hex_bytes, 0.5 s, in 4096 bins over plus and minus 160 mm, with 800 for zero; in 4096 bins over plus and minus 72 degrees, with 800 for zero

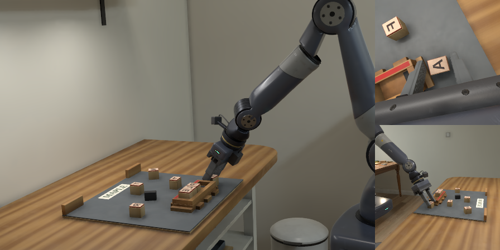R 46 444 1431, -45 84 31, 57 0 82, 43. Camera 485, -1 20 98, 100 5 0

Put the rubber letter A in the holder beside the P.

8087FD811800800800D24
